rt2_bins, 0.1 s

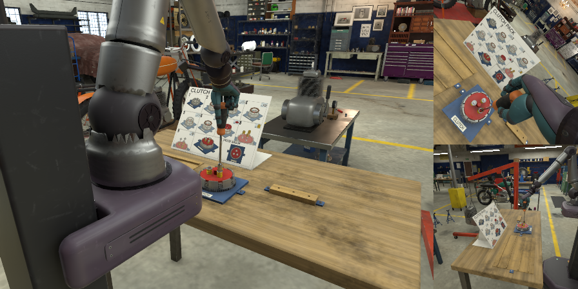R 496 145 240, -1 0 -100, 92 40 0, 24, tips 14 27 124, 24 66 125, 6 66 125, -10 43 56, -22 42 51. Base. Camera -222 -419 489, 73 59 -34, 63 -78 0

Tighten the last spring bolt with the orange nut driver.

0 128 128 128 128 129 116 231 128 128 128 128 128 128 128 128 128 128 128 128 128 128 128 128 128 128
